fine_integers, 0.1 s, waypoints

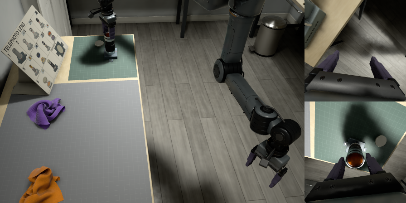R 294 -419 145, 0 0 -100, 10 -99 0, 63. L 152 622 127, 12 4 -99, 12 -99 -3, 94. Base. Camera 773 876 1008, -36 -60 -71, -87 49 4
29398,-41883,14547,31352,1640,-42,6328,15250,62154,12722,-30965,-1873,-1842,9400,0,0,0

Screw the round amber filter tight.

29364,-41850,14603,29120,11725,-20,6328,15235,62152,12778,-30964,-1873,-1840,9400,-24,34,5
